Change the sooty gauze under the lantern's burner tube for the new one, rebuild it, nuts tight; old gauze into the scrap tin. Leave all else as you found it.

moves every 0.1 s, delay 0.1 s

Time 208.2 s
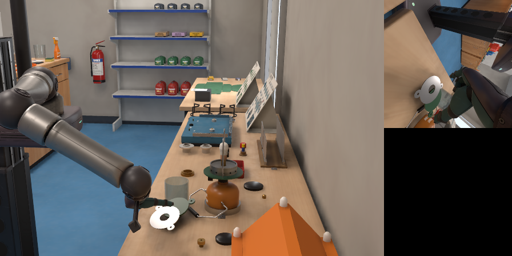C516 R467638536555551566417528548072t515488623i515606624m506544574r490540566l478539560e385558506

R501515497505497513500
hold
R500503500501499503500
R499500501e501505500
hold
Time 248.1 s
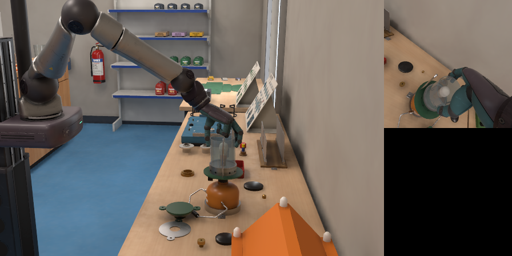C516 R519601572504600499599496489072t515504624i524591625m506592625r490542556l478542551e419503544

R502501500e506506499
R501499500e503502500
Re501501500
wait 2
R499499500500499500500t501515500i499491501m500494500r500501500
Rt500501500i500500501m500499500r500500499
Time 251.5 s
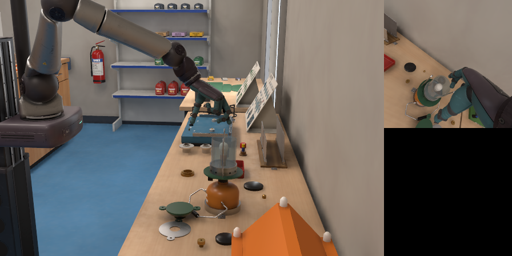C516 R510583573500600500599500490078t515488623i518603625m506560609r490540566l479539559e407494544

Ri498503499m500491479
Rm501498493
Rm501500495
R498500499t500505501i499494501
R492504493500501500500t500511501i499489501m500500497
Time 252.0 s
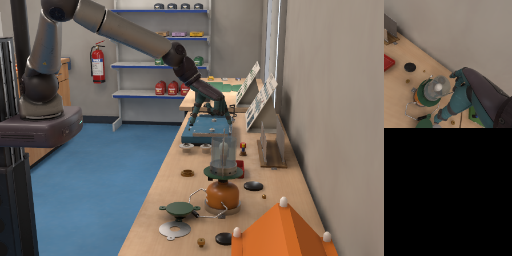C516 R510583573500600500599500490071t515488623i515605624m506544576r490540566l479539559e407494544

R484510484t500514501i500487501
R471522470500502500500t500511497i500487493e481493496
R461534460500503500500t500510491i500487486e478494494
R456550455499503500500t501512483i501489484
R457563456500503500500t501510486i501497493
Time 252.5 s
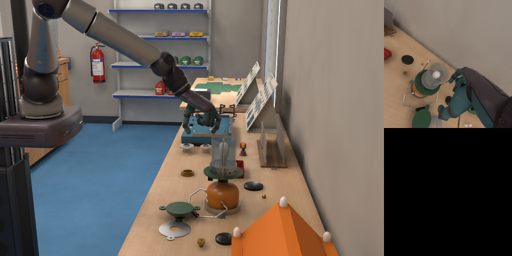C516 R501591563500600500599500487039t515508619i515581615m506544574r490540566l479539559e402492542

R460569460t500505492i501497496e501519477
R462570464500502501500t499501500i500499499e496539456
R463570465500502501500t499499500i500500498e486558439
R463570463500503500500t500503499i500498499m500500499r500500499e476570435
R468565467t501510497i501492498m500500497r500500497l500501498e474571444
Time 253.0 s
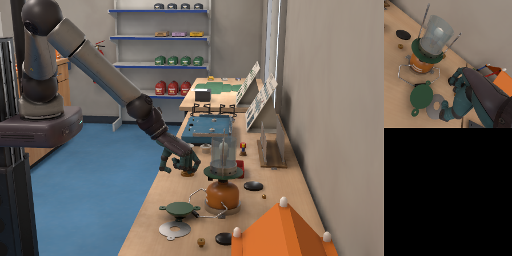C516 R484621546499600500599501483031t516515608i516578608m506544574r490540566l479539559e399503530

R473558473t500500499i500499500m500500499r500500499l501500500
R482548483499501499500t500498499m500500501r500500501l500500501
R488540489
R494533495t500499500
R497529498
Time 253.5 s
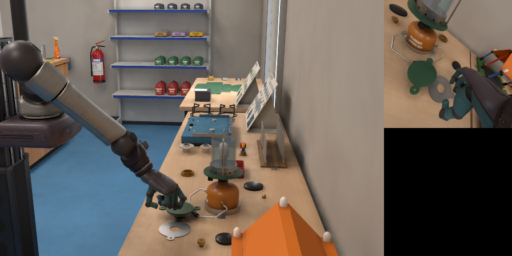C516 R475643536500600500598500481028t516517606i516576608m506544574r490540566l478539560e390529512

R499520500e499525493
R499511501
hold
hold
hold
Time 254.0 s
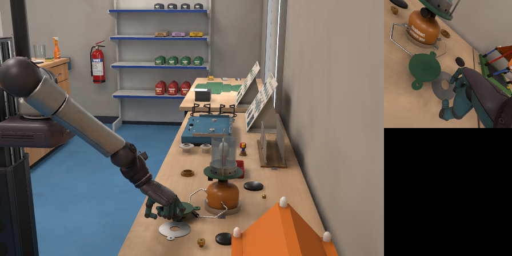C516 R475650536500600500598500481028t516517607i516576608m506544574r490540566l478539560e389539509

R499505500
R499511500
R499514500
R499513501500499500500
R499510501
R499508501
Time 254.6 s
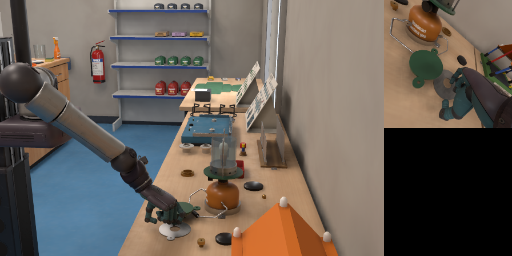C516 R474654536500600500598500481028t516517607i516576608m506544574r490540566l478539560e389543508

R500507501
R500507500
hold
hold
hold
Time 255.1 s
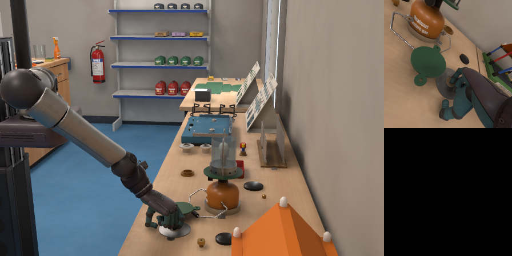C516 R475658536500600500598500482028t516517607i516576607m506544574r490540566l478539560e390546508

Rt501505500i501495500
hold
Ri501495500
Rt500502500i500495500
Ri500495500
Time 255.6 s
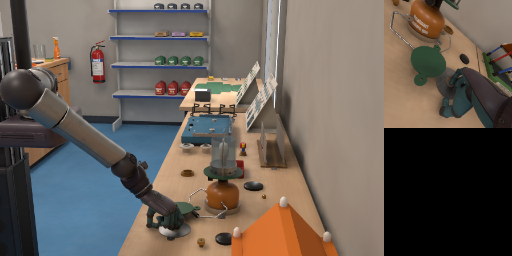C516 R475658536500600500598500482021t517522607i517571607m506544574r490540566l478539560e390546507

Rt500501500i500495501
Rt501503500i501495501
Rt501504500i501495500
Rt500501499i500499499
Rt499503498i500497498m500500498r500501498l501500498
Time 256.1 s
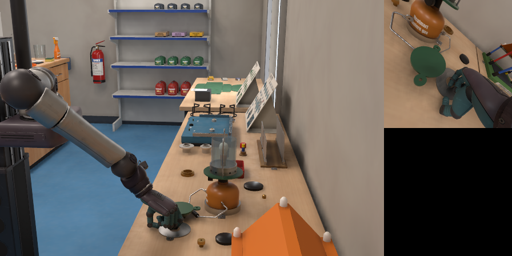C516 R475658536500600500598500482016t517524607i518566608m506544574r490540566l478539560e390546508

Rt500503498i501496498m500500497r500500497
R499499500t500504499m500500497r500500497l501500497
R499498499m500500497r500500497
R498497495i500495498m500500497r500500497l500500498
R498495492m500500497r500500497l500500498
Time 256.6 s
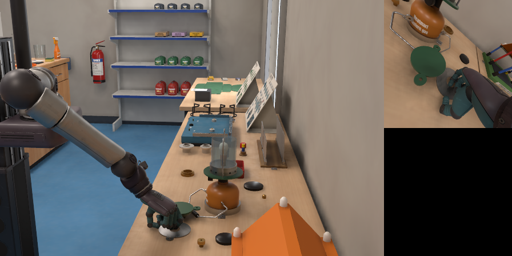C516 R474658536500600500598500482016t517525607i518567608m506544570r490540562l479539556e390546508

R497494489e495492500
R497493488m500500497r500501498l500501498e494491500
R497492486e495489501
R497490486e496486502
R498488488m500501499r499501499l500501499e498485503
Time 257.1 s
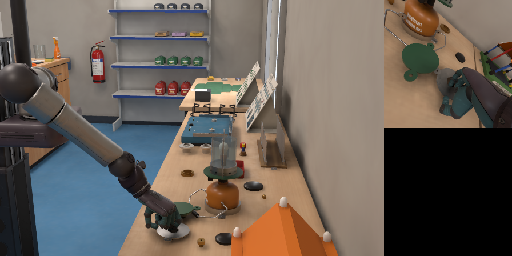C516 R474655530500600500598500482016t517525607i517567608m506544566r491541559l479540553e388542508

R498487491
R498487494
R498488496
R499488498
R499488499
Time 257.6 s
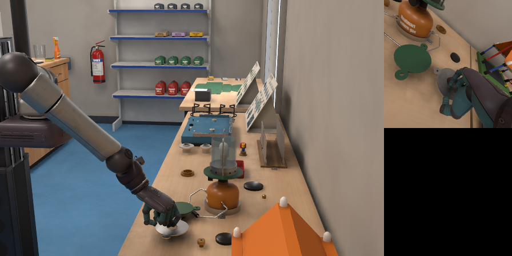C516 R473651527500600500598500482016t517525607i517567608m506545565r490542558l478541553e387536509

hold
hold
R499498501
hold
hold
R501493504
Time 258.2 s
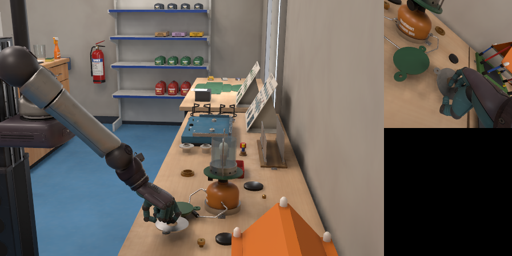C516 R473648527500600500598500482016t517525607i517567608m506545565r490542558l478541553e388532510

R502486509
R505476515500499500500
R507468520500498500500e509470514
R510461525
R511457528500498500500
